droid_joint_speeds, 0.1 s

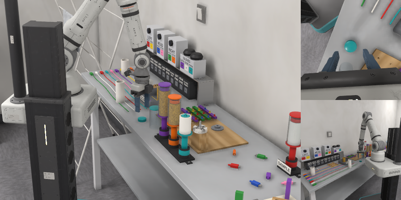R joints 80 28 138 0 13 36, 123 -338 67, 0 0 -100, 90 -44 0, 60. Torso joints 518. Base. Camera -1940 -694 919, 92 14 -36, 15 -99 0

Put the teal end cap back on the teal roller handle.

[0.00, 0.20, 0.02, 0.01, -0.21, -0.01, 0.46, 0.000, 0.000, 0.000, 0.00]
